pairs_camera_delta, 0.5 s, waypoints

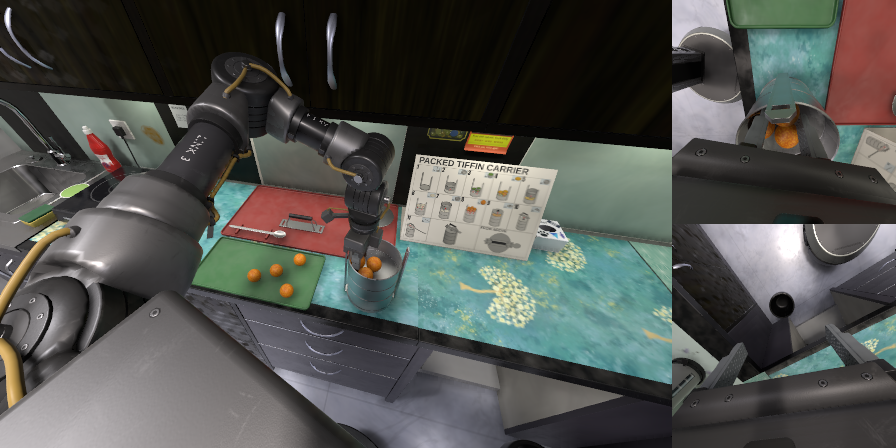R 605 316 155, 0 72 69, -84 -38 39, 110. L 62 90 637, 0 72 69, 45 -62 64, 37. Base. Head 33 44. Camera 662, 0 -72 -69

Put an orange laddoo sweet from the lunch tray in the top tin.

R: position x=+0 y=+0 z=+0 | L: position x=+0 y=+2 z=+1 rotation rx=+0.1 ry=+0.0 rz=+0.0 grip=+10 | base forward=+0 left=+0 turn_left=+0.0
